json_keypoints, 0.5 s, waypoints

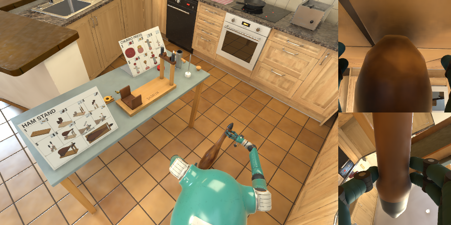R 780 -25 454, 37 93 4, -84 32 44, 35, tips 0 -27 145, 12 24 146, -12 26 147. L 562 84 47, 75 -29 -60, 38 92 2, 125, tips 0 71 146, 12 -71 147, -12 -71 147. Base. Camera -343 161 1788, 63 21 -75, 37 -93 5
{"right": {"points": [735.6, -136.6, 450.1, 803.2, -34.1, 442.2, 757.0, -16.5, 466.5], "thumb": [0.0, -26.8, 145.3], "index": [11.5, 24.4, 146.3], "middle": [-11.5, 26.2, 146.6]}, "left": {"points": [472.5, 118.8, 118.8, 589.7, 150.8, 48.6, 534.3, 16.7, 45.1], "thumb": [0.0, 71.4, 145.7], "index": [11.5, -70.9, 146.9], "middle": [-11.5, -70.7, 146.7]}, "base": [0.0, 0.0, 0.000]}

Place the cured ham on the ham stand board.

{"right": {"points": [734.6, -135.1, 451.4, 795.2, -29.8, 447.3, 761.6, -17.3, 464.8], "thumb": [0.0, -1.7, 135.4], "index": [11.5, 6.2, 140.1], "middle": [-11.5, 7.2, 140.6]}, "left": {"points": [473.3, 118.5, 119.4, 587.4, 142.9, 49.0, 537.9, 23.6, 45.9], "thumb": [0.0, 64.2, 145.9], "index": [11.5, -61.7, 147.1], "middle": [-11.5, -61.2, 146.8]}, "base": [0.0, -0.1, 0.000]}
